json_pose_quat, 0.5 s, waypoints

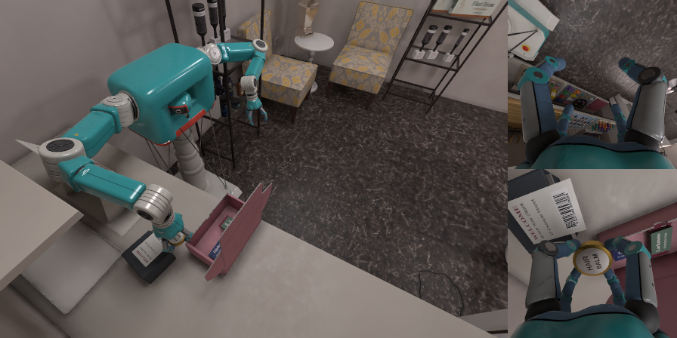R 501 -494 988, -1 1 -100, 93 38 0, 50, tips 0 -31 123, 32 0 123, 0 32 123, -32 0 123. L 319 301 824, 26 0 -97, -1 100 0, 96, tips 0 54 123, 55 0 123, 0 -55 123, -55 0 123. Base. Camera 853 -612 1696, -32 53 -79, 85 53 1
{"right": {"position": [0.501, -0.494, 0.988], "rotation": [0.005, -0.557, -0.830, 0.000], "gripper": 0.050, "thumb": [0.000, -0.031, 0.123], "index": [0.032, 0.000, 0.123], "middle": [0.000, 0.032, 0.123], "ring": [-0.032, 0.000, 0.123]}, "left": {"position": [0.319, 0.301, 0.824], "rotation": [0.130, -0.006, 0.991, 0.001], "gripper": 0.096, "thumb": [0.000, 0.054, 0.123], "index": [0.055, 0.000, 0.123], "middle": [0.000, -0.055, 0.123], "ring": [-0.055, 0.000, 0.123]}, "base": [0.000, 0.000, 0.000]}

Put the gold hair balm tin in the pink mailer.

{"right": {"position": [0.591, -0.422, 0.964], "rotation": [0.002, -0.404, -0.915, -0.002], "gripper": 0.035, "thumb": [0.000, -0.022, 0.121], "index": [0.018, 0.000, 0.119], "middle": [0.000, 0.019, 0.119], "ring": [-0.018, 0.000, 0.119]}, "left": {"rotation": [0.130, -0.006, 0.992, 0.000], "index": [0.056, 0.000, 0.123]}}
